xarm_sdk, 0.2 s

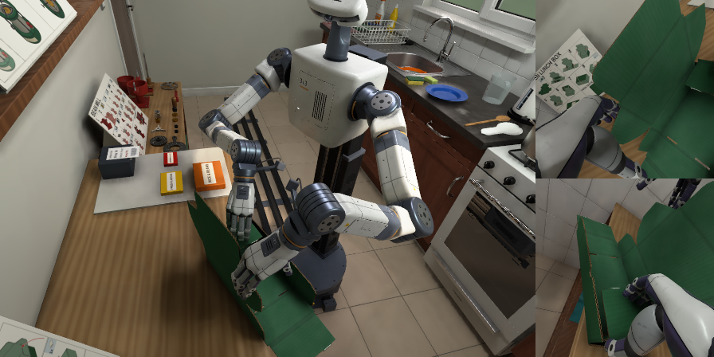R 502 132 944, 1 1 -100, 68 73 1, 72, tips 17 4 124, 20 91 125, 6 90 123, -13 91 122, -28 93 108. L 619 353 1059, -7 4 -100, -89 44 9, 91, tips 15 6 125, 21 -100 125, 4 -100 125, -12 -101 122, -28 -99 105. Base. Camera 886 635 1654, -52 -57 -64, -77 64 5
right.set_servo_cartesian([501.6, 132.5, 944.0, 179.2, 0.0, 136.9])
right.set_gripper_position(639)
right.move_thumb(16.7, 3.6, 123.6)
right.move_index(20.4, 91.2, 125.3)
right.move_middle(6.0, 90.3, 123.1)
right.move_ring(-12.7, 91.5, 121.7)
right.move_little(-27.8, 93.1, 107.8)
left.set_servo_cartesian([618.9, 352.9, 1059.3, 175.0, 0.3, -116.4])
left.set_gripper_position(808)
left.move_thumb(15.2, 6.2, 124.8)
left.move_index(20.6, -100.3, 125.2)
left.move_middle(4.2, -99.8, 125.3)
left.move_ring(-12.5, -100.6, 121.6)
left.move_little(-27.8, -99.0, 105.2)
base.move(0.0, 0.0, 0.0)

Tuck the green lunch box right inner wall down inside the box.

right.set_servo_cartesian([505.9, 131.4, 939.1, 178.8, 0.4, 138.6])
right.set_gripper_position(501)
right.move_thumb(13.5, 7.6, 125.7)
right.move_index(21.5, 90.2, 125.4)
right.move_middle(6.0, 89.3, 123.2)
right.move_ring(-12.7, 92.2, 121.8)
right.move_little(-27.8, 93.5, 107.9)
left.set_servo_cartesian([619.4, 352.9, 1058.5, 175.0, 0.3, -116.4])
left.set_gripper_position(804)
left.move_thumb(15.2, 6.3, 124.8)
left.move_index(20.6, -100.1, 125.2)
left.move_middle(4.2, -100.0, 125.3)
left.move_ring(-12.4, -101.1, 121.5)
left.move_little(-27.9, -100.0, 105.0)
base.move(0.0, 0.1, 0.0)
